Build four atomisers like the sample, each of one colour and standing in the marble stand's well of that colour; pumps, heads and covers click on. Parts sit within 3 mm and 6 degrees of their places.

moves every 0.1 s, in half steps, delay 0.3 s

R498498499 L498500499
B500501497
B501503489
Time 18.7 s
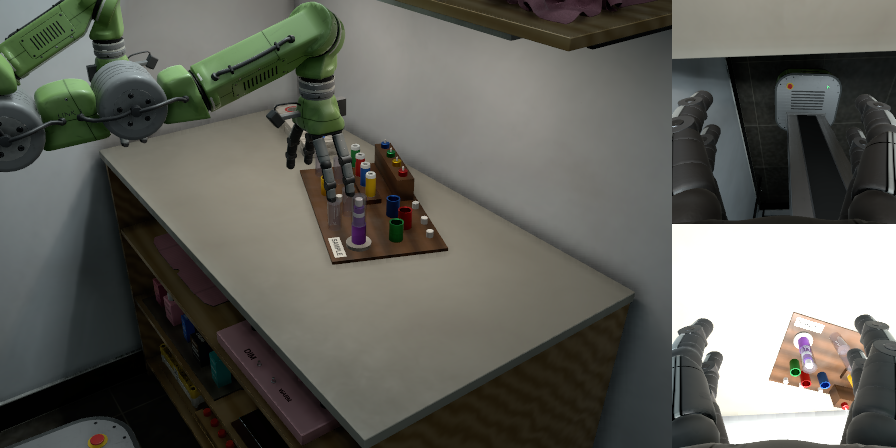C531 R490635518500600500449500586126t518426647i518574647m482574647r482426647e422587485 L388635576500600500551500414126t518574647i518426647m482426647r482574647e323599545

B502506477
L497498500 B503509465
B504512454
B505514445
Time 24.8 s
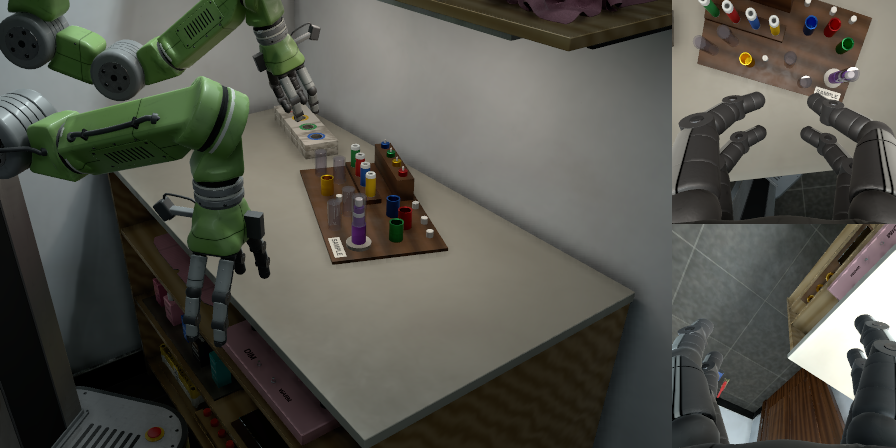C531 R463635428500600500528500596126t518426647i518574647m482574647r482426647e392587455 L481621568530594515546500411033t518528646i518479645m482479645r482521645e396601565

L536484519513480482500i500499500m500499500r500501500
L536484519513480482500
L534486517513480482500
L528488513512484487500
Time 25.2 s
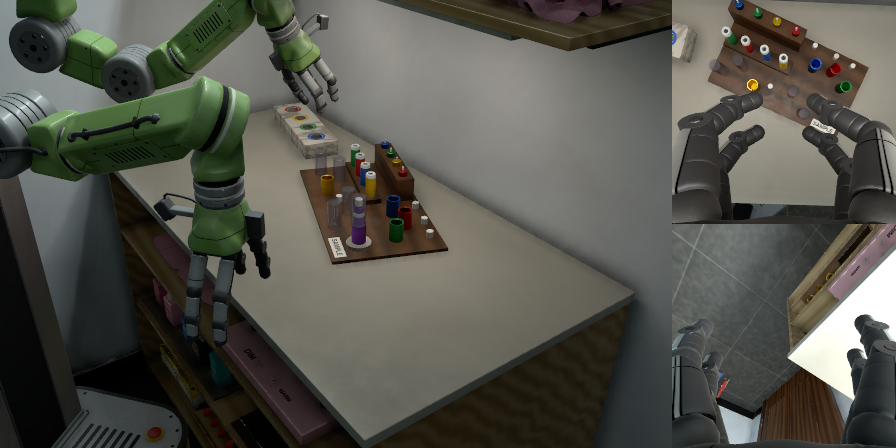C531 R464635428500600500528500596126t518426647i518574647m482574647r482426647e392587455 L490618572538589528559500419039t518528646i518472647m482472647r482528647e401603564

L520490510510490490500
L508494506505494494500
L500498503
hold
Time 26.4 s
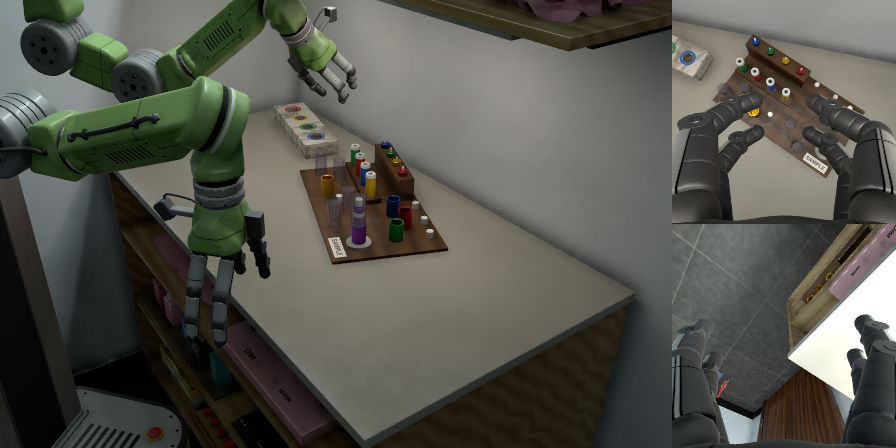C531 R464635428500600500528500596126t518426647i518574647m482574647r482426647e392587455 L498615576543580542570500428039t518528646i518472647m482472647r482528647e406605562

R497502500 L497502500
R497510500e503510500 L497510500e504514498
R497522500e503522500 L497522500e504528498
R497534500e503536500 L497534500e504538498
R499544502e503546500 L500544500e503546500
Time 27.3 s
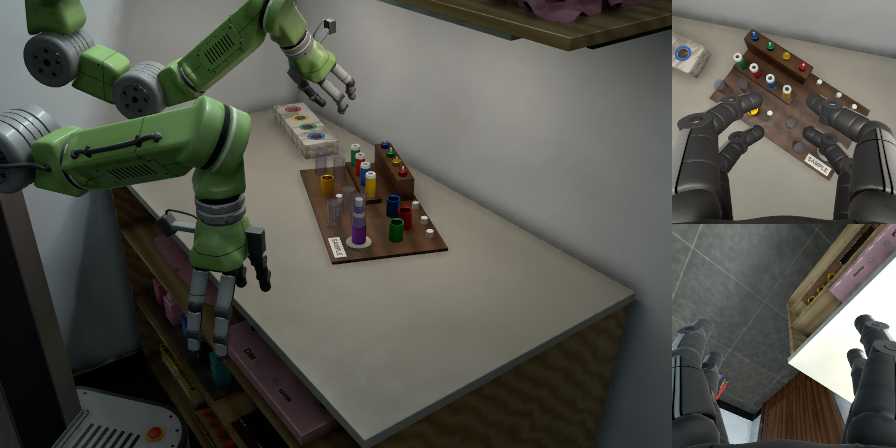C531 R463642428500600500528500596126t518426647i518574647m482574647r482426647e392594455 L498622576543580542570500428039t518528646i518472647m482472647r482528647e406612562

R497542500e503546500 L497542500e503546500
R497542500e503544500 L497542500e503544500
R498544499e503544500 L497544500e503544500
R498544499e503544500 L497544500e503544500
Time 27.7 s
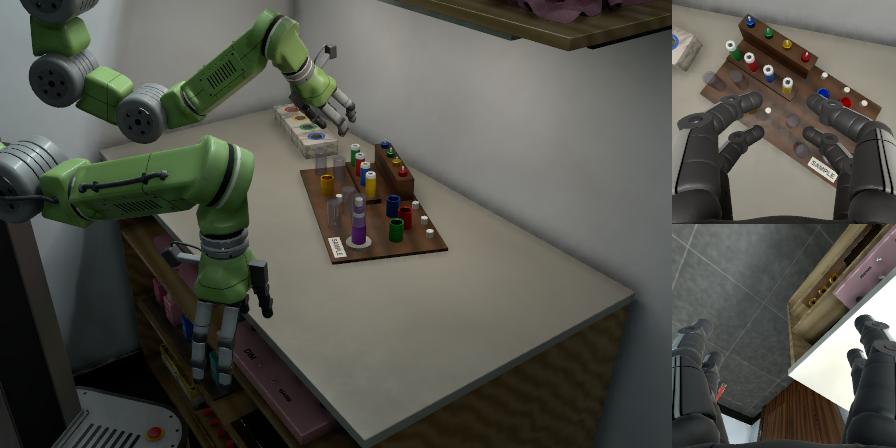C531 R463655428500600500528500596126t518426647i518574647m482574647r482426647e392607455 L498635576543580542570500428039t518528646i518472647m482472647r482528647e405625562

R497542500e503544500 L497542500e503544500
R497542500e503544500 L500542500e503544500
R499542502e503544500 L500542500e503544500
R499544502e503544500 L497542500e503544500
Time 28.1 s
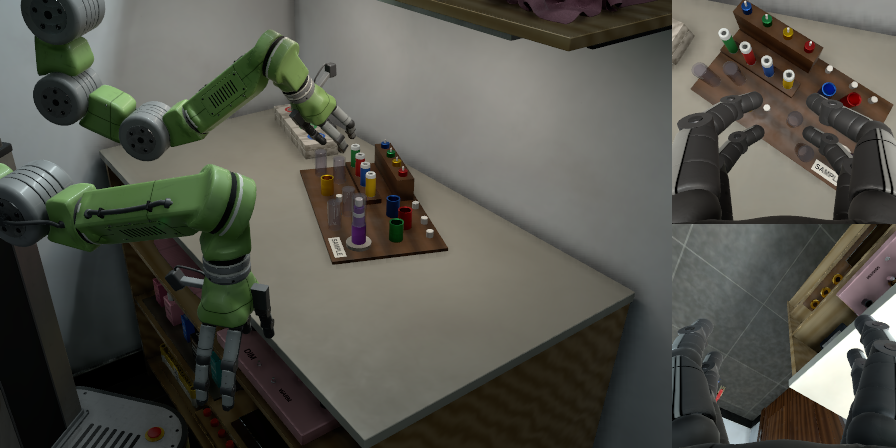C531 R463663428500600500528500596126t518426647i518574647m482574647r482426647e392614455 L497643576543580542570500428039t518528646i518472647m482472647r482528647e405632562

R499542502e503544500 L497542500e501544498
R497540500e503542500 L497540500e503542500
R497532500e503538500 L497532500e504538498
R497520500e504526498 L497520500e506528499
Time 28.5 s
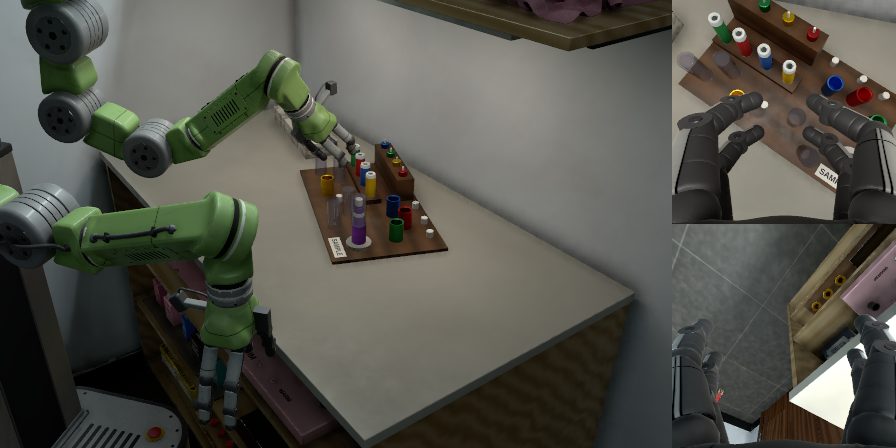C531 R463672428500600500528500596126t518426647i518574647m482574647r482426647e392623455 L498652576543580542570500428039t518528646i518472647m482472647r482528647e406642562

hold
hold
R497500500
hold
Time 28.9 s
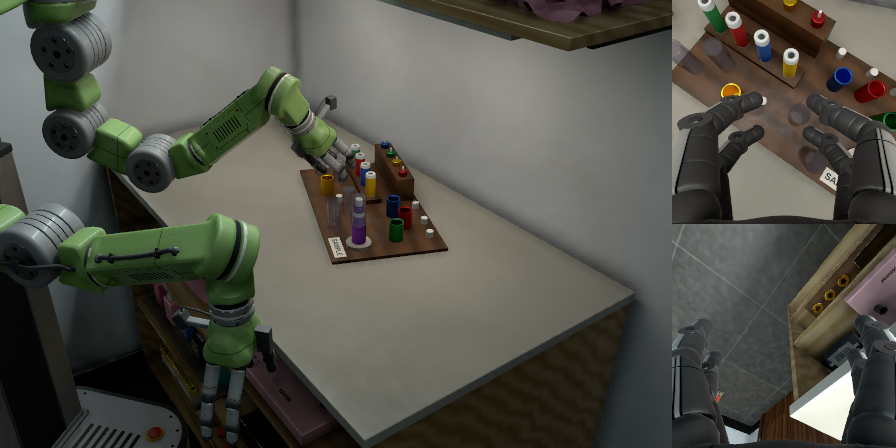C531 R463679428500600500528500596126t518426647i518574647m482574647r482426647e392631455 L498659576543580542570500428039t518528646i518472647m482472647r482528647e406649562

hold
L514486495
L530474490
L560472479
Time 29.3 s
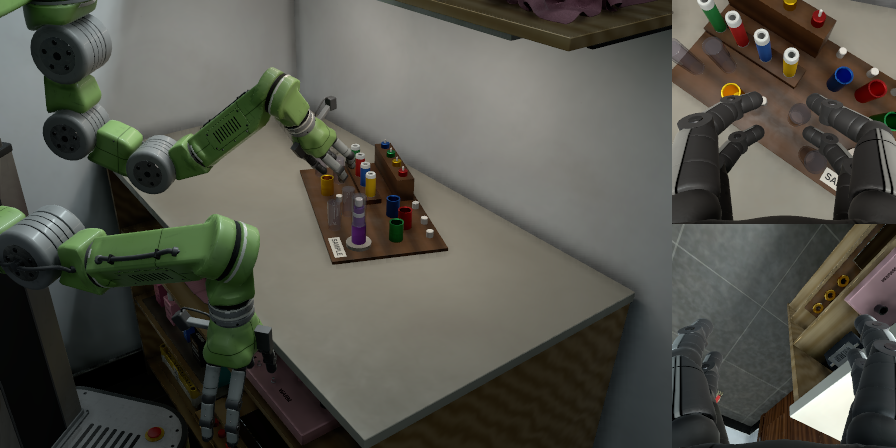C531 R463679428500600500528500596126t518426647i518574647m482574647r482426647e392631455 L497659576543580542570500428039t518528646i518472647m482472647r482528647e406649562

L586484471
L599496466
L600506464501500498500
L597518465
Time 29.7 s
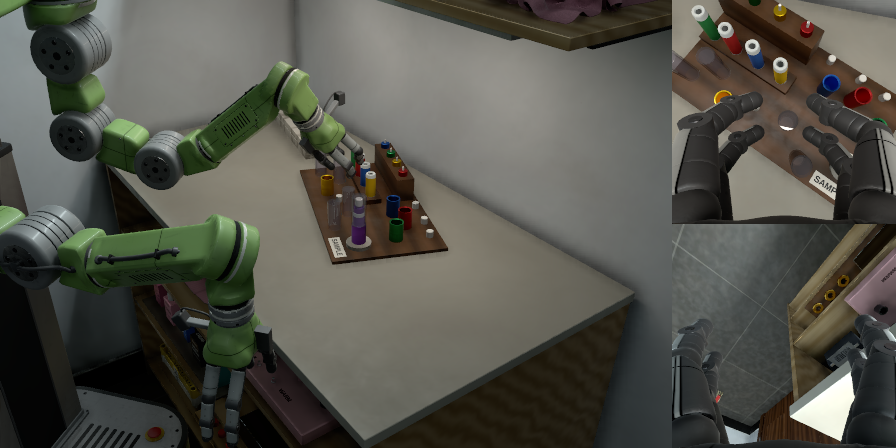C531 R463679428500600500528500596126t518426647i518574647m482574647r482426647e392631455 L506655574543580542570500429039t518528646i518472647m482472647r482528647e417643559

L592528468
L568536475
L542536483
L517524493
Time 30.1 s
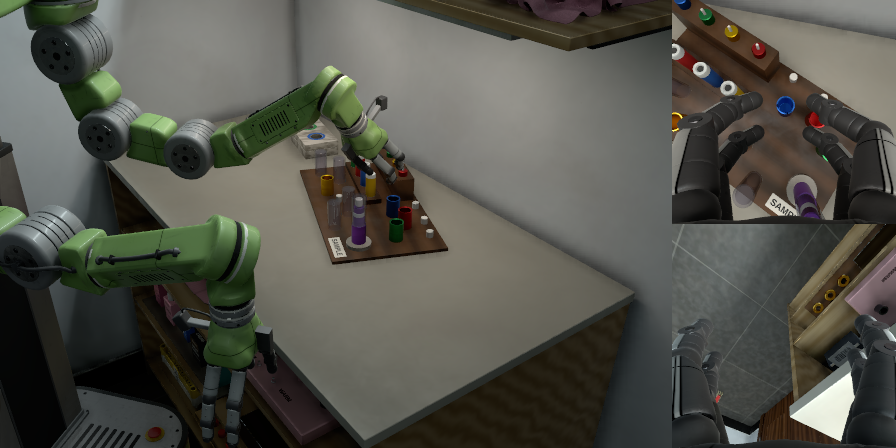C531 R464679428500600500528500596126t518426647i518574647m482574647r482426647e392631455 L525656567542580543570501429039t518528646i518472647m482472647r482528647e429637555

hold
hold
hold
L500510497
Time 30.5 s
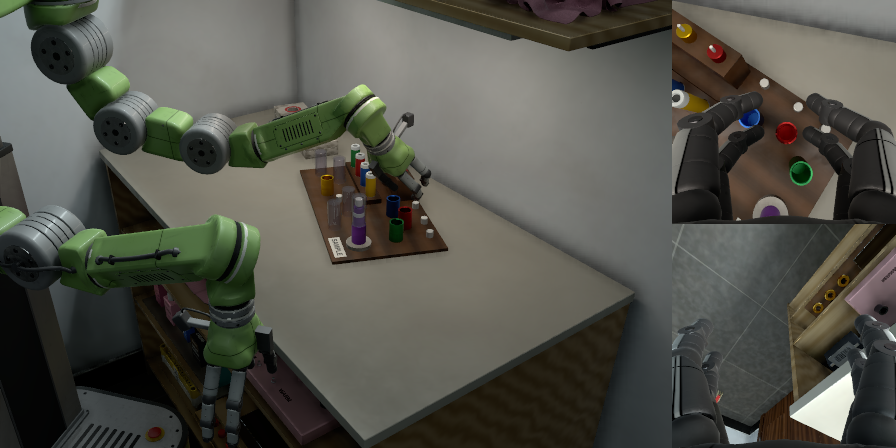C531 R464679428500600500528500596126t518426647i518574647m482574647r482426647e392631455 L535663563542580543570501429039t518528646i518472647m482472647r482528647e436634553

L502522494
L502544494
L501558498
L497550500
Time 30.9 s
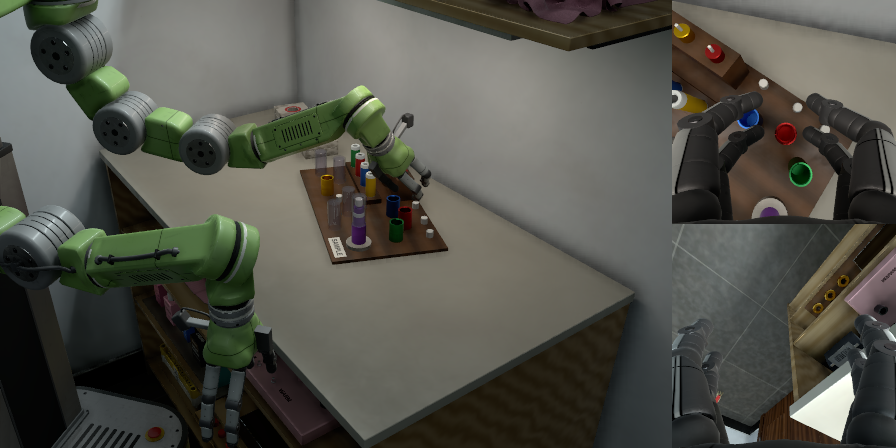C531 R463679428500600500528500596126t518426647i518574647m482574647r482426647e392631455 L535664563543580542570500429039t518528646i518472647m482472647r482528647e436635553

L497528500
L497508500
hold
hold
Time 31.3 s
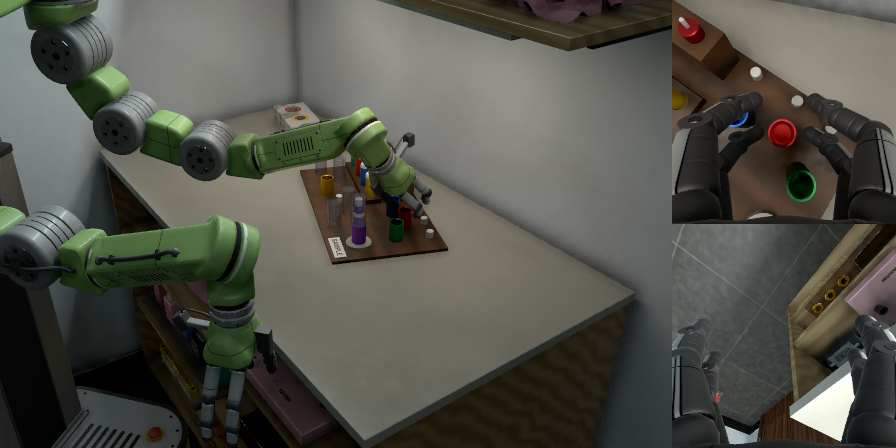C531 R463679428500600500528500596126t518426647i518574647m482574647r482426647e392631455 L536674563543580542570500429039t518528646i518472647m482472647r482528647e435639553

hold
Lt500495500i500505500m500505500r500495500
hold
Li500505500m500505500r500495500
Lt500496500i500505500m500505500r500495500
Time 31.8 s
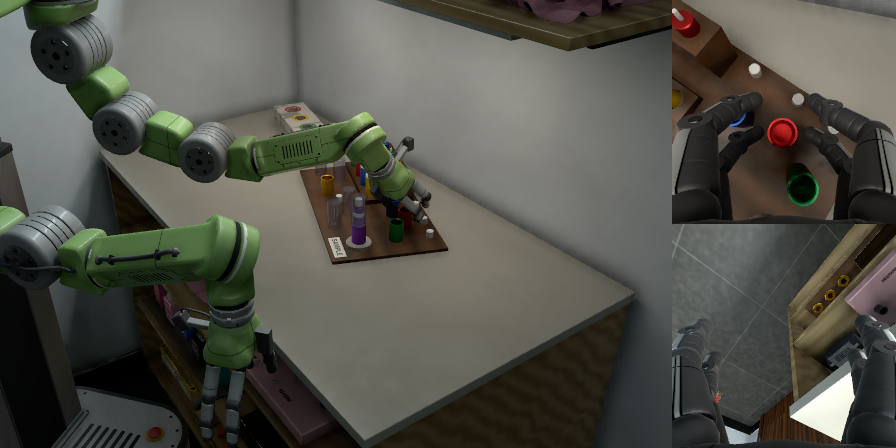C531 R463679428500600500528500596126t518426647i518574647m482574647r482426647e392631455 L536675563543580542570500429038t518527646i518473647m482473647r482527647e435639553

Lt500496500i500505500m500505500r500495500
Lt500498500i500504499m500504499r500496499
Lt500496498i500508497m500508497r500492497
Lt500493497i500512495m500514495r500486495
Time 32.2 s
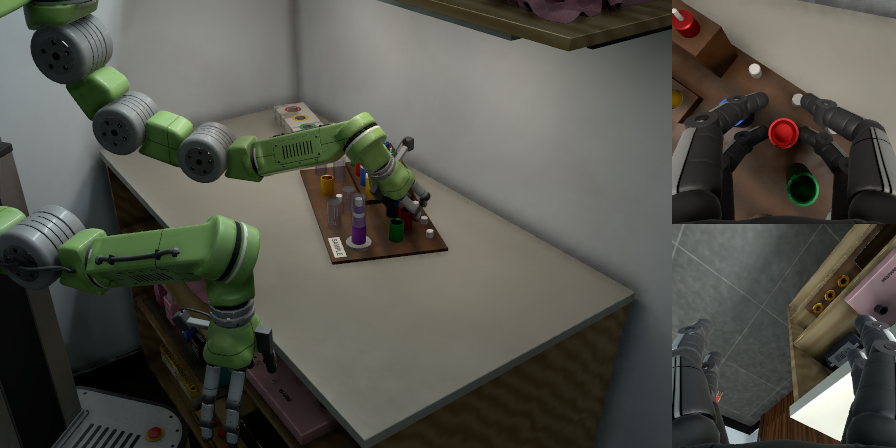C531 R463679428500600500528500596126t518426647i518574647m482574647r482426647e392631455 L536675563543580542570500429025t518521646i518479647m482479647r482521647e435639553

L497486500t500491497i500513495m500517494r500483494
L497464500t500494498m500516494r500484494
L495438506
L491416516t500507503i500488505m500501500r500499500
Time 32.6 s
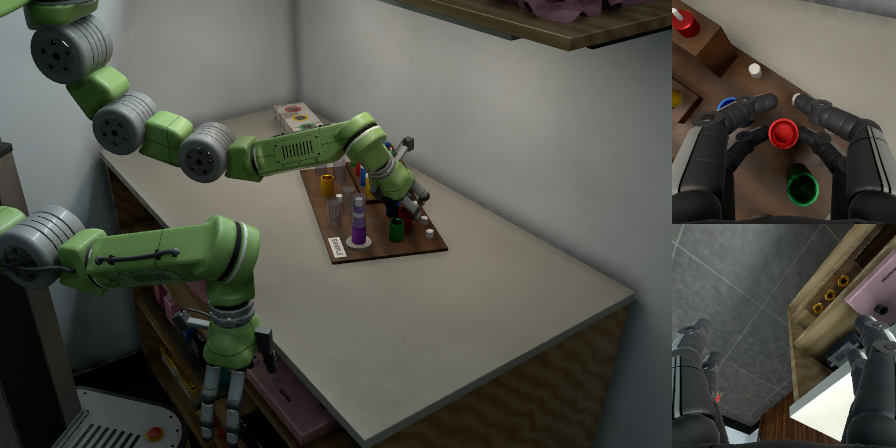C531 R463679428500600500528500596126t518426647i518574647m482574647r482426647e392631455 L536675563543580542570500429007t518514644i518491642m482480646r482520646e435639553

L481420540500498500500m500502501
L465446571500494500500t500506503r500498500
L455472593500492500500r500497500
L452482604502490501500m500504499r500496500
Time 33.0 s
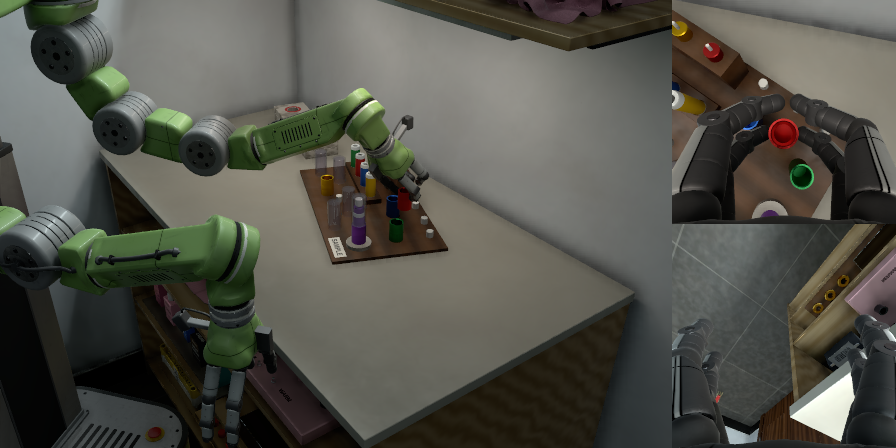C531 R463679428500600500528500596126t518426647i518574647m482574647r482426647e392631455 L535662565543580542570500429009t518515645i518489644m482479647r482521647e435636554

L451486605502490501500
L452490604500492500500m500505498r500495499
L450492602500492500500
L450492602502490501500m500505498r500494498
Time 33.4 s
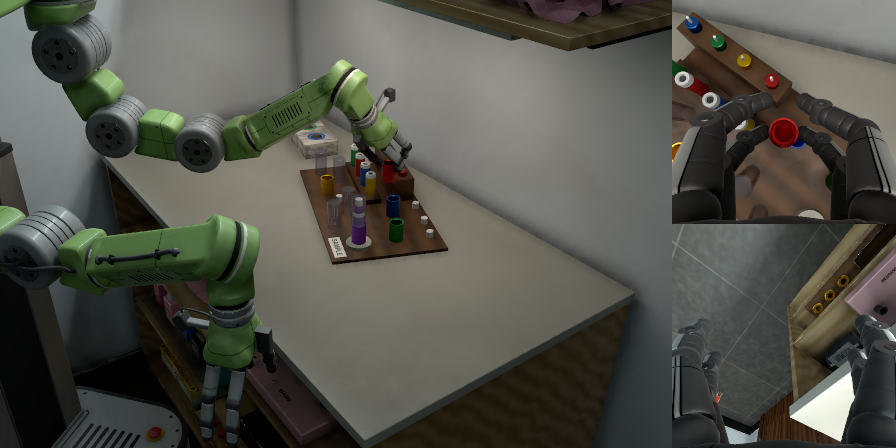C531 R463679429500600500528500596126t518426647i518574647m482574647r482426647e392631455 L526656583541580545574500432020t518518646i518482646m482479648r482521647e431637561

L449492604502490501500m500506498
L450494602500492500500
L450494602500492500500r500493498
L450494602502490501500m500507498
